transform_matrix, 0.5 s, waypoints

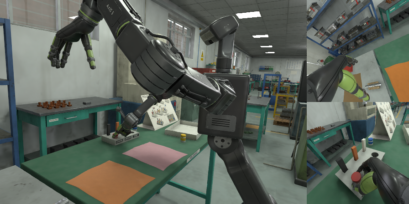R 625 -176 54, 69 6 -73, 2 -100 -7, 18, tips 14 24 124, 15 68 125, 6 45 63, -10 43 56, -22 42 51. L 464 384 477, 0 0 -100, -100 0 0, 96, tips 15 12 123, 21 -106 124, 4 -106 125, -13 -107 122, -28 -104 102. Base. Camera 46 900 472, 30 -94 -16, -95 -31 5
right matrix: 0.728 0.017 0.685 0.625 -0.032 -0.998 0.059 -0.176 0.685 -0.065 -0.726 0.054; gripper: 0.018; thumb: 0.014 0.024 0.124; index: 0.015 0.068 0.125; middle: 0.006 0.045 0.063; ring: -0.010 0.043 0.056; little: -0.022 0.042 0.051
left matrix: 0.000 -1.000 -0.002 0.464 -1.000 0.000 -0.003 0.384 0.003 0.002 -1.000 0.477; gripper: 0.096; thumb: 0.015 0.012 0.123; index: 0.021 -0.106 0.124; middle: 0.004 -0.106 0.125; ring: -0.013 -0.107 0.122; little: -0.028 -0.104 0.102
base: 0.000 0.000 0.000

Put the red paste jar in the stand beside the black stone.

right matrix: 0.735 0.018 0.678 0.625 -0.024 -0.998 0.053 -0.176 0.678 -0.055 -0.733 0.053; gripper: 0.031; thumb: 0.015 0.014 0.124; index: 0.015 0.079 0.125; middle: 0.006 0.044 0.069; ring: -0.010 0.042 0.059; little: -0.022 0.041 0.054
left matrix: 0.000 -1.000 -0.001 0.464 -1.000 0.000 -0.002 0.384 0.002 0.001 -1.000 0.477
